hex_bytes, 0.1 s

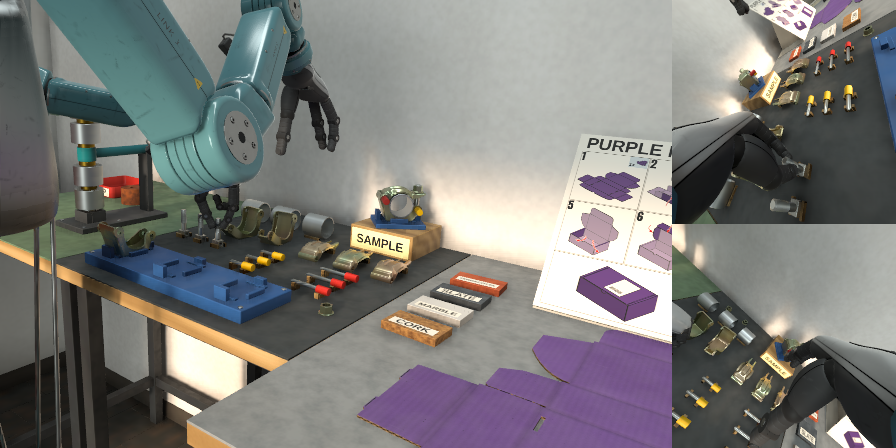R -45 112 924, 0 100 0, 58 0 82, 96, tips 15 -12 123, 21 106 124, 4 106 125. L -212 286 1053, 1 100 0, -99 1 -17, 0, tips 15 -36 123, 16 -57 125, 6 -44 73. Base. Camera 335, 1 25 97, 100 -6 0

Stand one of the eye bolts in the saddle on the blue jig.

80080080080080080000080080080080080080080080080080580078E7F1801800FFA8008008008008008008007FF7F1800800800
